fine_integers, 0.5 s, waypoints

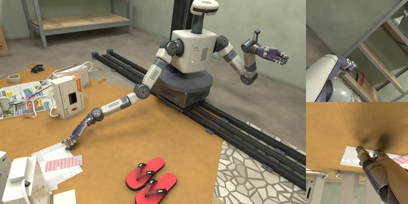R 172 -960 103, -7 -97 22, 41 -23 -88, 17, tips 56 104 74, 23 118 119, 0 154 98, -17 145 97, -40 123 85. L 539 197 589, 81 -58 -7, -58 -81 -4, 96, tips 15 12 123, 21 -106 124, 4 -106 125, -13 -107 122, -28 -104 102. Base. Camera 1221 -936 962, -74 40 -55, 44 90 7
17168,-95997,10347,4509,17420,-22130,1689,5589,10368,7405,2254,11762,11873,41,15352,9849,-1734,14534,9725,-4003,12256,8467,53929,19742,58907,19356,-6658,18320,9600,1503,1196,12309,2112,-10564,12424,399,-10618,12530,-1256,-10691,12154,-2815,-10436,10223,0,0,0

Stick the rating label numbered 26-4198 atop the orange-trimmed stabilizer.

16856,-95815,9952,4357,17547,-22191,1918,5592,10367,7403,2248,11758,11876,437,15736,9472,-1728,14533,9728,-4010,12256,8464,53935,19704,58909,19361,-6665,18318,9600,1502,1195,12310,2112,-10563,12425,399,-10616,12531,-1257,-10692,12153,-2816,-10435,10223,-10,4,1
